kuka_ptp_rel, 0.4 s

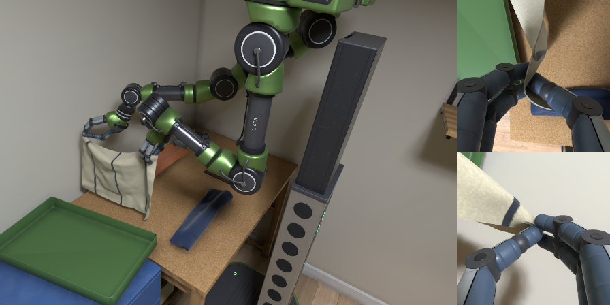R joints -35 46 38 7 -61 -16, 710 276 313, 58 68 -44, 29 34 90, 0, tips 0 0 143, 12 9 146, -12 10 147. L joints 14 -9 129 38 -112 83, 423 250 316, 27 12 -96, -7 -99 -14, 0, tips 0 1 144, 12 -8 145, -12 -6 148. Torso joints 838. Base. Camera -210 935 939, 37 -77 -52, -86 -50 13

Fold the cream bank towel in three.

R: PTP_REL {A1 1.02, A2 -1.54, A3 -0.12, A4 0.57, A5 1.51, A6 -1.40}
L: PTP_REL {A1 -3.15, A2 -1.17, A3 -1.57, A4 -1.79, A5 3.21, A6 0.65}
